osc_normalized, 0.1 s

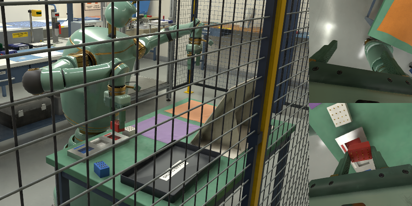R 405 -357 87, 1 0 -100, 94 -34 1, 49. L 414 392 177, 0 0 -100, 0 -100 0, 110. Base. Camera 1129 -1452 615, -43 84 -32, 88 47 3

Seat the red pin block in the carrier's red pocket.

[-0.034, -0.003, -0.021, 0.007, -0.002, 0.067, 0.31, 0.000, 0.000, 0.000, 0.000, 0.000, 0.000, -1.00, 0.000, 0.000, 0.000]
